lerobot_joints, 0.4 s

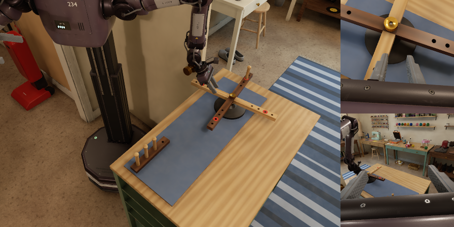R joints 44 44 -13 113 -65 36 -115, 444 -54 591, -3 100 -7, 100 3 5, 110. L joints -16 109 -93 114 31 -39 -20, 46 630 138, 13 58 -80, 97 -22 0, 33. Torso joints 912. Base. Camera 1090 529 1087, -66 -8 -74, -12 99 0
{"right_j1.pos": 43.7, "right_j2.pos": 44.2, "right_j3.pos": -12.7, "right_j4.pos": 112.9, "right_j5.pos": -64.7, "right_j6.pos": 35.8, "right_j7.pos": -115.0, "right_grip.pos": 100, "left_j1.pos": -15.8, "left_j2.pos": 109.3, "left_j3.pos": -92.9, "left_j4.pos": 113.8, "left_j5.pos": 30.5, "left_j6.pos": -39.1, "left_j7.pos": -19.7, "left_grip.pos": 30, "t1.pos": 911.6, "forward.pos": 0.0, "left.pos": 0.0, "turn_left.pos": 0.0}

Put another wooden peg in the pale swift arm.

{"right_j1.pos": 43.7, "right_j2.pos": 44.2, "right_j3.pos": -12.7, "right_j4.pos": 112.9, "right_j5.pos": -64.7, "right_j6.pos": 35.8, "right_j7.pos": -115.0, "right_grip.pos": 100, "left_j1.pos": -16.0, "left_j2.pos": 106.9, "left_j3.pos": -87.0, "left_j4.pos": 121.5, "left_j5.pos": 38.9, "left_j6.pos": -44.6, "left_j7.pos": -43.1, "left_grip.pos": 30, "t1.pos": 911.6, "forward.pos": -0.1, "left.pos": 0.0, "turn_left.pos": 0.0}
